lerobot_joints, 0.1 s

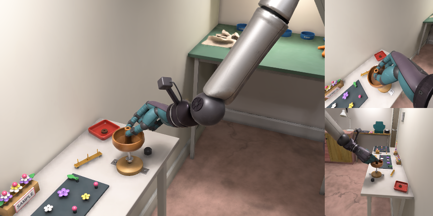R joints 13 39 23 110 58 -48 23, 654 -34 125, 77 16 -61, 21 -98 0, 4, tips 15 32 124, 16 58 126, 7 45 63, -10 43 56, -22 42 51. Torso joints 659. Camera 507 717 640, 7 -86 -51, -100 -8 0
{"j1.pos": 12.9, "j2.pos": 39.3, "j3.pos": 23.2, "j4.pos": 109.8, "j5.pos": 58.1, "j6.pos": -48.0, "j7.pos": 23.0, "grip.pos": 5, "thumb_x.pos": 15.3, "thumb_y.pos": 32.0, "thumb_z.pos": 124.0, "index_x.pos": 15.8, "index_y.pos": 57.7, "index_z.pos": 125.6, "middle_x.pos": 6.6, "middle_y.pos": 45.2, "middle_z.pos": 63.0, "ring_x.pos": -10.5, "ring_y.pos": 43.4, "ring_z.pos": 55.6, "little_x.pos": -22.1, "little_y.pos": 42.1, "little_z.pos": 51.0, "t1.pos": 658.8}

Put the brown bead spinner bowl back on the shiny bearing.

{"j1.pos": 12.4, "j2.pos": 43.4, "j3.pos": 22.5, "j4.pos": 109.4, "j5.pos": 54.4, "j6.pos": -50.1, "j7.pos": 26.7, "grip.pos": 0, "thumb_x.pos": 17.1, "thumb_y.pos": 49.2, "thumb_z.pos": 118.4, "index_x.pos": 19.0, "index_y.pos": 40.6, "index_z.pos": 118.8, "middle_x.pos": 6.5, "middle_y.pos": 44.7, "middle_z.pos": 63.1, "ring_x.pos": -10.7, "ring_y.pos": 43.7, "ring_z.pos": 55.3, "little_x.pos": -21.6, "little_y.pos": 42.1, "little_z.pos": 51.0, "t1.pos": 658.8}
